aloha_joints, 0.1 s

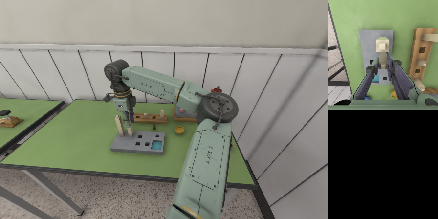R joints 37 104 -79 97 -74 99 -17, 715 116 118, 0 0 -100, 98 -18 0, 19. Torso joints 584. Base. Camera 243 -8 529, 80 -8 -59, -10 -100 0
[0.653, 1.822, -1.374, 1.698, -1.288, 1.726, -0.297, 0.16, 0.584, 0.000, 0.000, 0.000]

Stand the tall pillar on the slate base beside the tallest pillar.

[0.654, 1.818, -1.380, 1.704, -1.294, 1.722, -0.295, 0.09, 0.584, 0.000, 0.000, 0.000]
